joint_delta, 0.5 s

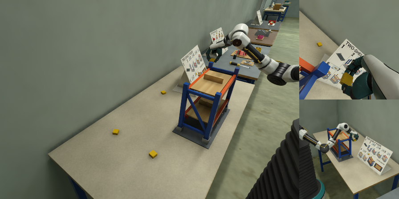R joints 31 52 99 32 -91 16, 496 -546 295, 1 -19 -98, 95 -32 7, 23, tips 16 28 124, 24 66 125, 7 66 125, -10 43 56, -22 42 51. Torso joints 423. Base. Camera 509 574 679, 29 -78 -56, -94 -35 0

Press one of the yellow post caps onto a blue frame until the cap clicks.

R516414645409420511485t502526491i498488496m499487495r500500500l500500500 B500500500
